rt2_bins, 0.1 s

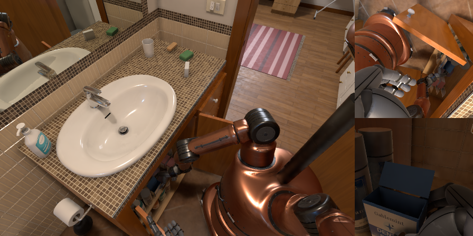R 476 -261 52, 51 51 -69, 71 -70 2, 26, tips 13 19 104, 18 58 105, 4 58 104, -10 58 102. L 485 76 650, 31 -87 -38, 45 -21 87, 76, tips 12 5 104, 18 -83 106, 3 -84 105, -10 -84 102. Camera 462 198 1249, -15 -61 -78, -97 25 -1

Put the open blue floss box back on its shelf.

0 128 128 128 128 128 128 174 128 123 129 128 131 128 128 130 128 128 129 128 128 128 128 128 128 128 15 128 128 128 128 128 128 128 128 128 128 128 128
